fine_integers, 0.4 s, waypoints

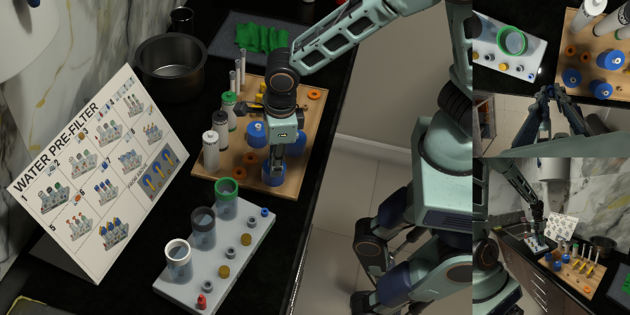R 419 80 139, 0 -1 -100, 27 -96 1, 16. Base. Camera 370 883 1082, 11 -65 -75, -98 -17 0
41896,8037,13923,31001,4335,-65,1618,0,0,0

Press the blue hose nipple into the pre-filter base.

42925,14138,9755,30970,5518,4,0,3,5,0
